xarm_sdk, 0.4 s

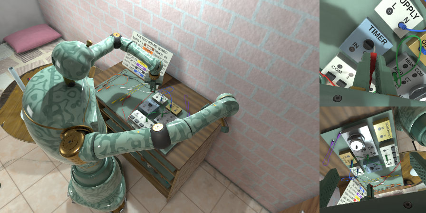R 594 -182 1178, -18 34 -92, -89 -46 0, 110. L 478 238 982, -2 -2 -100, 90 -43 -1, 10. Base. Camera 207 -653 1948, 22 60 -77, 96 -26 7
right.set_servo_cartesian([594.3, -181.6, 1177.8, 179.7, 23.0, -62.8])
right.set_gripper_position(850)
left.set_servo_cartesian([478.4, 237.9, 981.5, -179.3, 1.6, 64.3])
left.set_gripper_position(74)
base.move(0.0, 0.0, 0.0)

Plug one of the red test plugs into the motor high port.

right.set_servo_cartesian([594.0, -181.6, 1178.0, 179.7, 23.0, -62.8])
left.set_servo_cartesian([534.3, 161.2, 973.1, -179.6, 29.5, 83.9])
left.set_gripper_position(0)
base.move(0.1, 0.1, 0.0)
